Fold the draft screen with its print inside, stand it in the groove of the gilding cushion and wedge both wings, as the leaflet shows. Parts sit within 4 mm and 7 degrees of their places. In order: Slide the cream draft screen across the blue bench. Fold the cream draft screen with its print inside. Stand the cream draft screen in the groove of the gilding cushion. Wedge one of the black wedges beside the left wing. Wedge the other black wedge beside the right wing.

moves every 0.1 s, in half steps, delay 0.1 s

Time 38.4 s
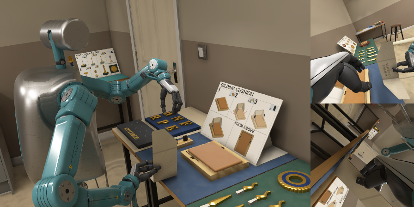C519 R485658518590502543457501590000t516541624i521553626m505552625e418615426 L503614560483594470431510571044t515482624i521424625m504423625e440606622

R501528499414500460500
R501540499414500460500
R501548499421500464500
R500548500431502471500
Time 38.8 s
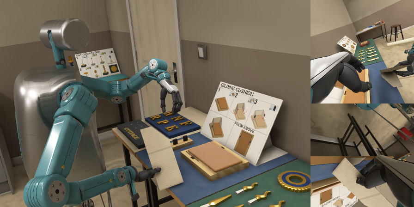C519 R485663518591501542468566568000t515541624i521552626m505552625e412616428 L503614560483594470431510571044t515482624i521424625m504423625e441606622

R500538500447502477500
R500526500464500485500e477526533
R499514501481500493500e485514519
R500502500497500500500
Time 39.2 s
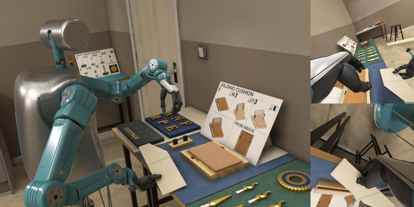C519 R485671518591501541483592536000t515541624i521552626m505553625e407623436 L503614560483594470431510571044t515482624i521424625m504423625e441606622

R500484500523500511500
R499468499546500521500
R500454500567500531500
R500448500579500536500
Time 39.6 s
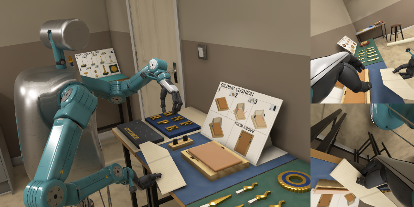C519 R485668518591502541477584548000t515541624i521552626m505553625e409621433 L503614560483594470431510571044t515482624i521424625m504423625e441606622

R500454500585500539500
R500466500586500540500
R501480499586500540500
R501492499585500539500
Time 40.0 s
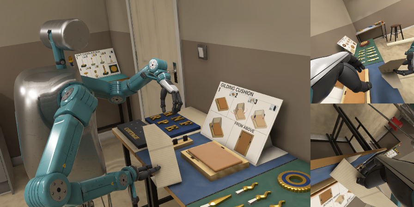C519 R484659518591503542459533585000t515541624i521552626m505553625e415613426 L503614560483594470431510571044t515482624i521424625m504423625e441606622

R501504499586500537500e530534518
R500512500586500537500
R500522500586500537500
R500530500585500539500
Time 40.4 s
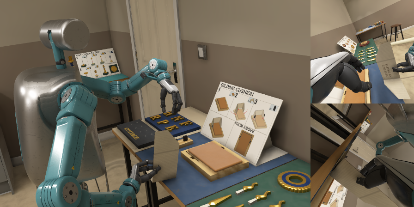C519 R485659518590502543460465585000t515541624i521552626m505553625e421619429 L503614560483594470431510571044t515482624i521424625m504423625e441606622

R500540500585500539500
R500548500585500539500
R500560503585500539500t502514495m500495497
R500562503585500539500
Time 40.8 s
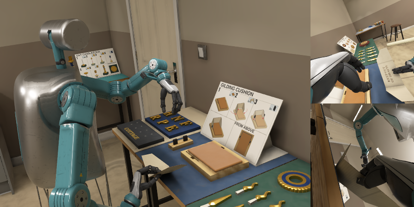C519 R485667518589501545478413545000t515541624i521552626m505553625e422634444 L503614560483594470431510571044t515482624i521424625m504423625e441606622

R500528503585502539500
R499484501585502541500
R499458499585500541500
R499450499585500539500e460492501
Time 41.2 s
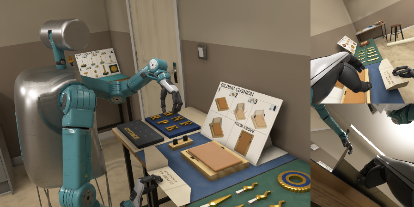C519 R485673518589499545507401484000t515541624i521552626m504553625e419643462 L503614560483594470431510571044t515482624i521424625m504423625e441606622

R500450500585502539500e460490498
R500454500585502539500
R499464501585500539500
R499472501585500539500i499491497m500493497
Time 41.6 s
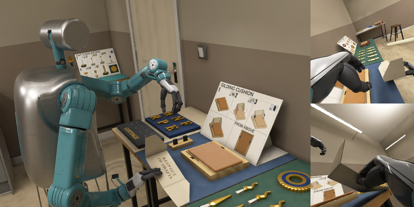C519 R485662518590498543532435431000t514540624i521550625m504555625e410641462 L503614560483594470431510571044t515482624i521424625m504423625e441606622

R500480500585500539500
R500490500585500539500e470486497
R500502500585500539500e476488494
R500512500583500540500
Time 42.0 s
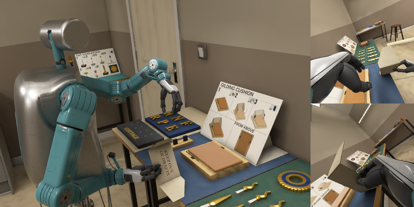C519 R485658518591498542542499409000t514540624i521550626m504554625e402639462 L503614560483594470431510571044t515482624i521424625m504423625e441606622

R500524500583500540500
R500536500582500539500
R499542499575500535500e503486470
R499542499565500531500e512488467
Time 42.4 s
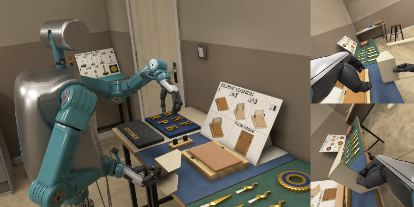C519 R485663518591498541533562429000t514540624i521550626m504554625e398636459 L503614560483594470431510571044t515482624i521424625m504423625e441606622

R500536500549500524500
R500526500534500516500t503516494i499491496
R500512500517500508500
R500500500501500501500
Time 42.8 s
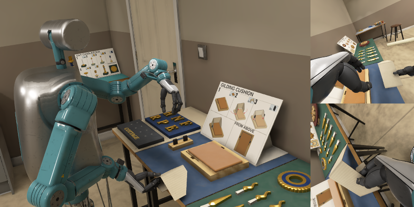C519 R485670518592499540519589459000t515540624i521551626m504553625e400634453 L503614560483594470431510571044t515482624i521424625m504423625e441606622

R500478500474500489500
R500458503451500476500
R508444518442500456500
R514438538444500436500e521530548
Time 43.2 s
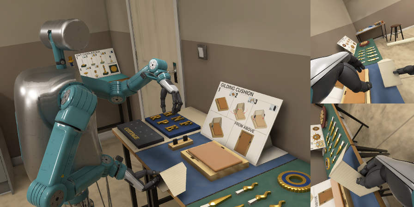C519 R485666518591498540525580446000t515540624i522551626m504553625e399635456 L503614560483594470431510571044t515482624i521424625m504423625e441606622

R520438560457498421500e554542551
R525444576469492410500e582548553
R528448578476488409500e598546557
R526452571479490417500e601534554
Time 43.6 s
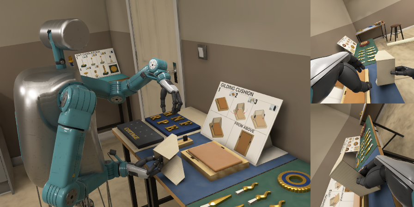C519 R488652530581465547558535426000t515540624i522551626m504553625e409643466 L503614560483594470431510571044t515482624i521424625m504423625e440606622

R521460559485492434500
R517470543489492451500
R509484522492496473500
hold
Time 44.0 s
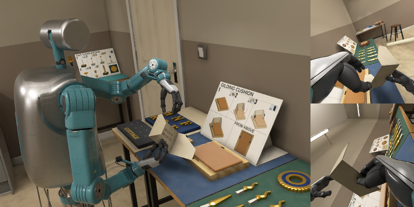C519 R492642543552436557570493429000t515540624i522551626m504553625e427648477 L503614560483594470431510571044t515482624i521424625m504423625e441606622

hold
hold
hold
hold
hold
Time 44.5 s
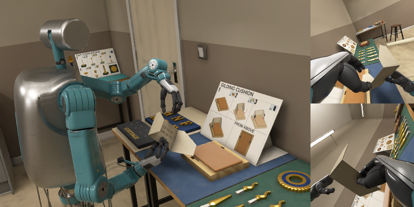C519 R492642544549435558570490429000t515540624i522551626m504553625e428648477 L503614560483594470431510571044t515482624i521424625m504423625e441606622

hold
L491518497491498495500t500497500i500502500m500502500
Rt504515494 L480538495486496489500t500495500i500505500m500505500
L477554492486496489500
L481558485487496490500t500496500i500505500m500504500
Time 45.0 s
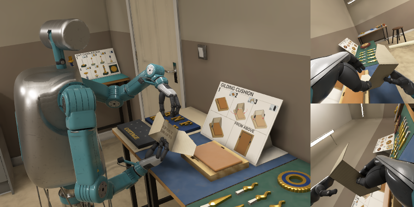C519 R492642544549436558570490429000t515541624i522551626m504553625e428648477 L501619559488592463430518569038t515479624i521427625m504426625e437612623

L487554482t500496500i500504500m500504500
L492540482i500504500m500504500
L498522490t500496500i500504500m500504500
L500508497t500496500i500504500m500504500
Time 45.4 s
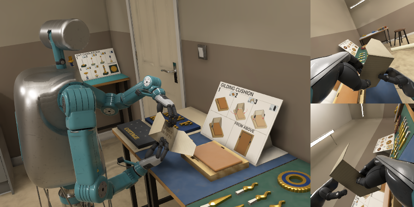C519 R492642544550436558570490429000t516541624i522551626m504553625e428648477 L499629555491591459430523567029t515475624i521432625m504431625e430621623

Lt500496500i500504500m500504500
Lt500496500i500505500m500504500
L500500500t500496500i500505500m500504500
Lt500496500i500505500m500504500
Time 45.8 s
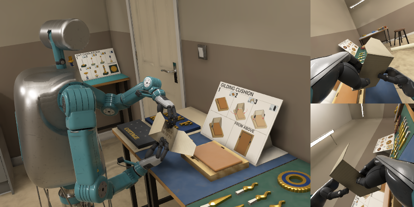C519 R492642544550435558570490429000t516541624i522551626m504553625e428648477 L499630555491591459430523567019t515471624i521437625m504436625e429621622

Lt500496500i500505500m500505500
Lt500496500i500505500m500505500
Lt499496500i500505500m500505500
Lt499496500i500505500m500505500
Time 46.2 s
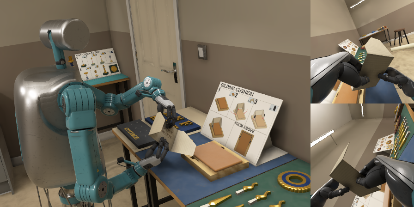C519 R492642544550435558570490429000t516541624i522551626m504553625e428648477 L499630555491591459430523567009t516466624i521443625m504442625e429621622

Lt500495500i500505500m500505500
Lt500495500i500505500m500505500
Ri498489495 Lt500495500m500504500
Lt500498499i500503499m500500499
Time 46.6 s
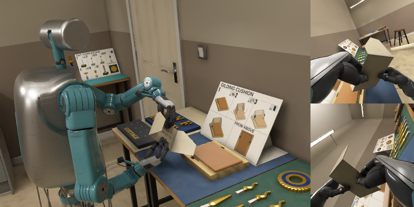C519 R492642544550435558570490429000t516541624i522551626m504553625e428648477 L499630555491591459430523567000t515462625i521447626m504447625e429621622

Rt502511496i499492497m500496498 Lt501493497i500506497m500501498
Rt501504499i500497499m500499499 Lt501488495i499509496m500502498
Rt500499500i501500500m500501500 Lt501487495m500503499
Rt500499500i500501500m500501500
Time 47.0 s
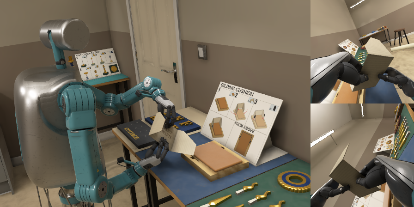C519 R492642544549436558570490429000t515540624i521552626m504553625e428648477 L499630555491591459430523567000t515460624i521448625m504448624e429621622

Rt500498500i500502500m500502500
Rt501498500i500503500m500503500 Li500509496
Rt501495500i500507500m500506500 Lm501503498
Rt500489500i500512500m500511500
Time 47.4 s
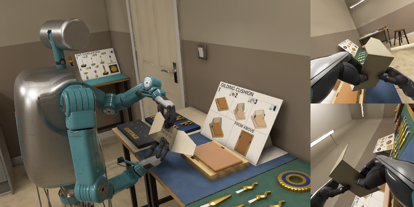C519 R492642544550435558570490429003t515537624i522554626m504556625e428648477 L499630555491591459430523567000t515460624i521449625m504448625e429621622

Ri500511500
hold
Rt500498500
hold
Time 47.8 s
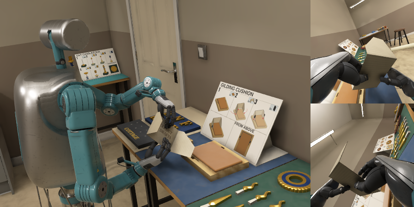C519 R492642544550435558570490429024t515527624i522566626m504566625e428648477 L499630555491591459430523567000t515460624i522449625m505447624e429621622

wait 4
R499502499
R491512489
R481524479 L503502503500500497500
R474532470 L515508517501500487500
R472536468 L528516535505500474500
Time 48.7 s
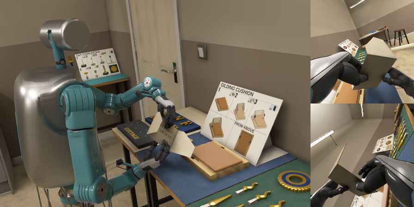C519 R490644542550436558570490429024t515527624i522566626m504566625e427648476 L499630556492591459430524567000t515460624i522449625m505447624e429622622

R477532472 L541526553507500463500
R481524479 L550532561509500453500t502489496m500505498
R490514488 L554534565508500450500
L554534565510500449500
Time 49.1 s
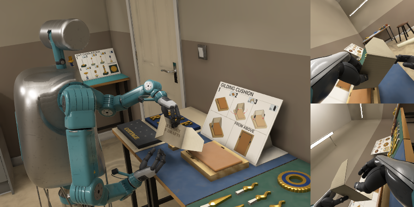C519 R485651536549436558570490429024t515527624i522566626m504566625e425647474 L508635566515592464438538569000t515460624i522449625m505447624e425624626

R500500500 L553534566510500449500
L553536564508500450500
L550534561510498454500
L545530554509498459500
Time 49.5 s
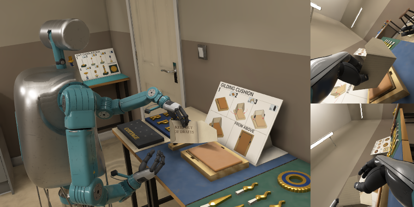C519 R484651535550436558570490429024t515527624i522566626m504566625e425647474 L520642580547582469455553572000t516460624i522449625m505448625e421627627

L535524541506500467500
L525518529505500474500
L515510517
hold
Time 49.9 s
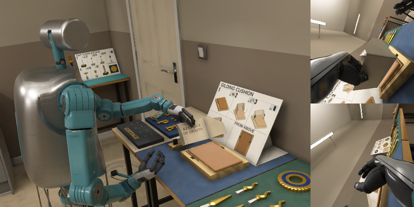C519 R485651535550436558570490429024t515527624i522566626m504566625e425647474 L529646589567570473468559574000t516460624i522449625m505448625e421629624

L501498501501500499500
hold
hold
hold
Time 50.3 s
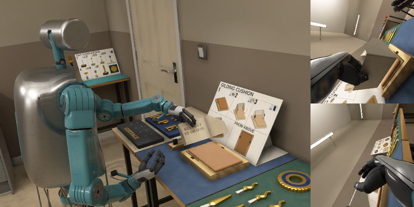C519 R485651535550435558570490429024t515527624i522566626m504566625e425647474 L530647590568568474470559575000t516460624i522449625m505448625e421629623

hold
L501514501494498495500
L500526503488498489500
L500530500490498490500
L500524500
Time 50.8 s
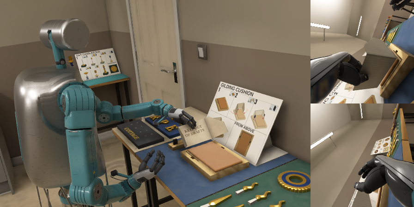C519 R485651535550435558570490429024t515527624i522566626m504566625e425647474 L530650590571564471472564571000t516460624i522449625m505448625e421630621

L500518500
L500512500
L501508499
L501506499
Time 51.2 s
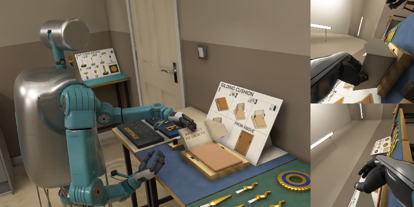C519 R485651535550435558570490429024t515527624i522566626m504566625e425647474 L530653590572563471472565571000t516460624i522449625m505448625e421631618

L500504497
L501502496t503488496i498507497m500505497
L500502497
L499502499
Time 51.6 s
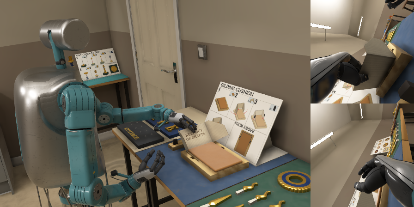C519 R484651535550435558570490429024t515527624i522566626m504566625e425647474 L530654590572563471472565571000t516460624i521449625m505448624e421631618

L497504500500502503500
L499502499
L501500499500500503500
L503502497503498506500
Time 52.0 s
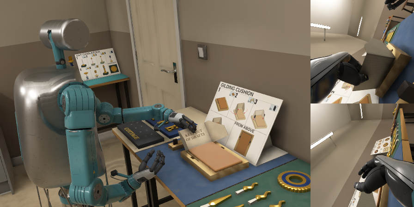C519 R484651535550435558570490429024t515527624i522566626m504566625e425647474 L530655590571564470472565571000t516460624i520449625m504448624e421631618

L505500494509500508500
L508498491512500508500
L507500493509500505500
hold
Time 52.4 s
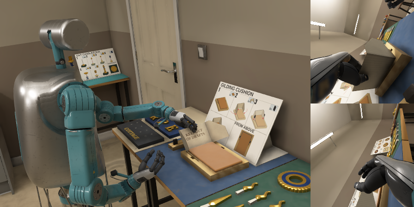C519 R484651535549435558570490429024t515527624i522566626m504566625e425647474 L531654589568569474469559574000t515460624i520449625m504448624e422630619

hold
hold
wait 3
L500498497
L500494500
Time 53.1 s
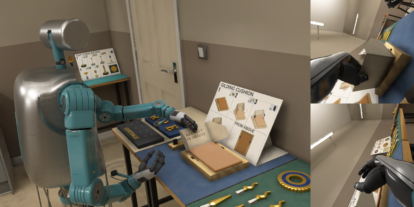C519 R484651535550435558570490429024t515527624i522566626m504566625e425647474 L531654589568569475468558575000t515460624i520449625m504448624e422629620

L496496507493500493500
L495498514486500489500
L495500511488500492500
L499498504
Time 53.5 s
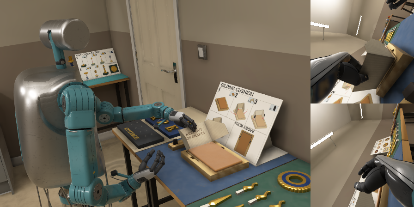C519 R484651535550435558570490429024t515527624i522566626m504566625e425647474 L530653590571564471471564571000t516460624i520449625m504448624e421630619

L500500500499500499500
Lt502488496
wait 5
L501502499
hold
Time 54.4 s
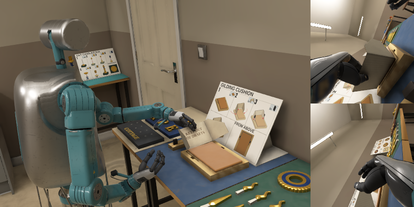C519 R485651535550435558570490429024t515527624i522566626m504566625e425647474 L530653590571563470472565570000t516460624i520448625m504448624e421631618

hold
hold
L500500500501502501500
L500502500503504503500
L501504499503506503500
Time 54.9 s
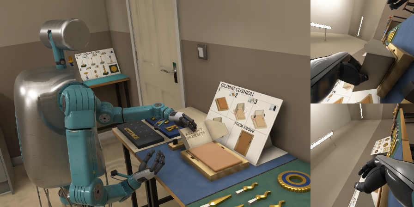C519 R484651535550435558570490429024t515527624i522566626m504566625e425647474 L530653590571563470472565571000t516460624i520448625m504448624e422630618

L501506499503508503500t501489496
L501502499503506503500
hold
L500500500
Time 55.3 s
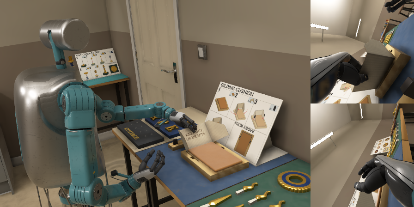C519 R485651535550435558570490429024t515527624i522566626m504566625e425647474 L530654590568566468474563574000t515460624i520448625m504448624e424628619

hold
hold
hold
L497500500499502501500
L497500500499504501500
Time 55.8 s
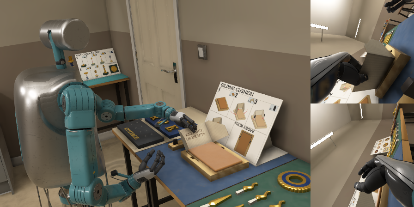C519 R485651535550435558570490429024t515527624i522566626m504566625e425647474 L530654590568566468474563574000t515460624i520448625m504448624e424628619

hold
L500502500
hold
L500502500
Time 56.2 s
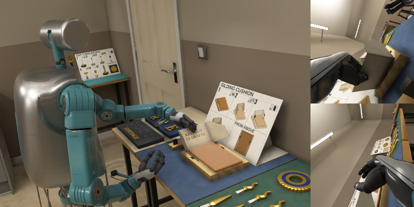C519 R485651535550435558570490429024t515527624i522566626m504566625e425647474 L530654590567566466475563574000t515460624i520448625m504448624e425628619

L499504499501500501500
L500502497
L501502496504500501500
L503502494507500504500
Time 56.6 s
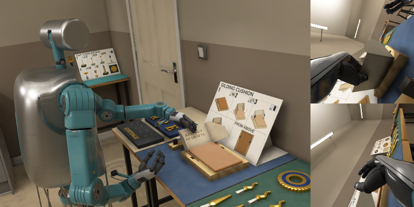C519 R484651535550435558570490429024t515527624i522566626m504566625e425647474 L530655590567567467475562574000t515460624i520448625m504448624e425628619

L503500491510500504500
L503498491510500504500
L501500493507500504500
hold
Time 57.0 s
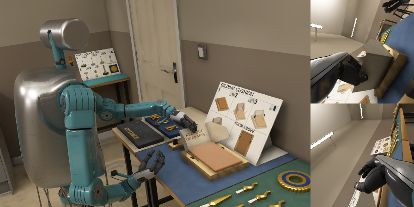C519 R484651535550435558570490429024t515527624i522566626m504566625e425647474 L531654588565570472473556578000t515460624i520448625m504449624e425627620

hold
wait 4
L501500499503500500500
L501498499e502494510
L501498499503502500500e502494510
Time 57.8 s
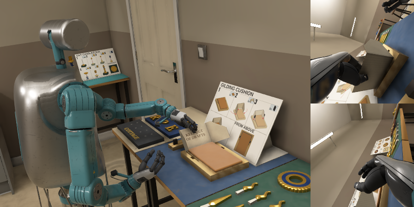C519 R484651535550435558570490429024t515527624i522566626m504566625e425647474 L531654588565571473473555579000t515460624i520448625m504449624e425627620

L500498497503502500500
L500500497504500501500
L500502497506500500500
L501502493509500503500
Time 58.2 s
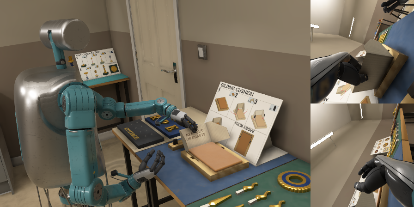C519 R485651535550435558570490429024t515527624i522566626m504566625e425647474 L531654588564572474473553580000t515460624i520448625m504449624e425626622

L504500490511500505500
L505500486514500505500
L504500484516500507500
hold
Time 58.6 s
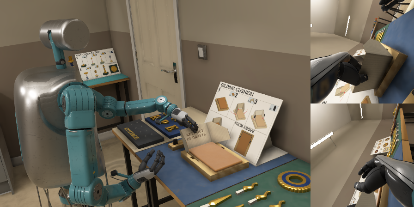C519 R484651535549435558570490429024t515527624i522566626m504566625e425647474 L531653587563575480472546584000t515460624i520448625m504449624e426625622

L500506494504500504500
hold
hold
hold
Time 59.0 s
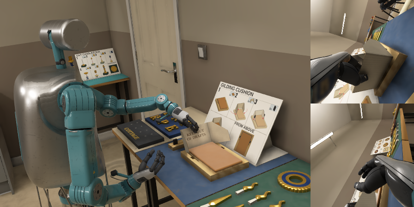C519 R484651535549435558570490429024t515527624i522566626m504566625e425647474 L532653586561578484470541586000t514460624i520448625m504449624e427623623

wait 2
L499502501497500500500
L497498506494500497500
L495500509490500493500
L495500511487500490500
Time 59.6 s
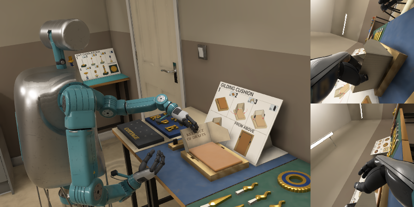C519 R485651535550435558570490429024t515527624i522566626m504566625e425647474 L531653586562576482471544585000t515460624i520448625m504449624e427624623

L496502513486500489500
L496504510486500492500
L497504506m500503499
hold
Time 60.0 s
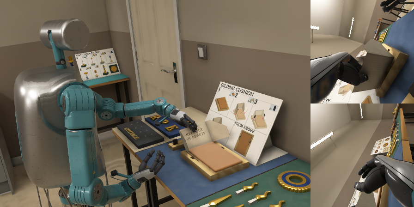C519 R485651535550436558570490429024t515527624i522566626m504566625e425647474 L530653588566570475474554580000t515460624i520448625m504449624e424627622

hold
hold
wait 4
L501500499
L501502499
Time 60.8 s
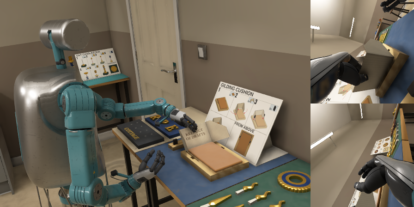C519 R485651535550435558570490429024t515527624i522566626m504566625e425647474 L531653588567570475474554580000t515460624i520448625m504448624e424627622

L500504497
hold
L500504497501500501500
L501502496504500501500
